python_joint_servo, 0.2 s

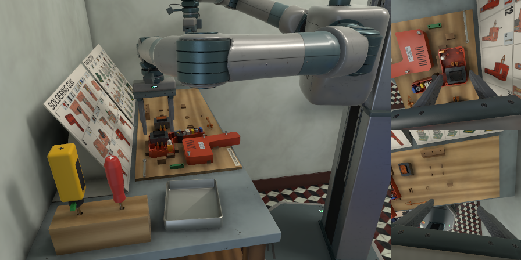R joints 112 42 -96 108 -72 93 -114, 556 -206 219, 0 0 -100, 0 -100 0, 128. L joints 95 38 -98 100 -87 85 -12, 617 195 71, 0 0 -100, 96 28 0, 77. Torso joints 634. Base. Camera 367 1041 475, 13 -89 -43, -99 -13 -3
right.servo_j([1.951, 0.729, -1.676, 1.893, -1.257, 1.622, -1.987])
right.gripper.move(0.128)
left.servo_j([1.666, 0.660, -1.703, 1.751, -1.512, 1.484, -0.202])
left.gripper.move(0.077)
torso.move(0.634)
base.move(0.000, 0.000, 0.000)

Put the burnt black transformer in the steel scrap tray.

left.servo_j([1.640, 0.662, -1.713, 1.761, -1.546, 1.459, -0.183])
